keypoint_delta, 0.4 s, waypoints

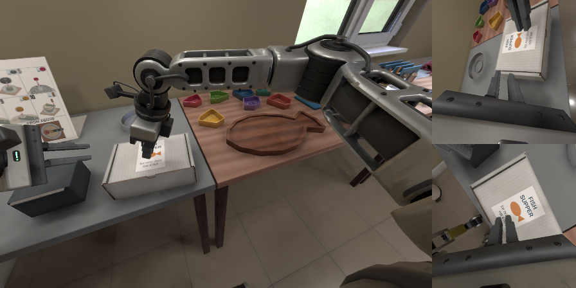R -175 288 291, -34 94 0, 1 0 100, 9. L -314 265 265, 41 58 71, 18 71 -68, 17. Base. Camera 411, 0 67 74, 100 0 0

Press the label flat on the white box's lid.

R563468507487499463514499563 L458478519507531470492470529
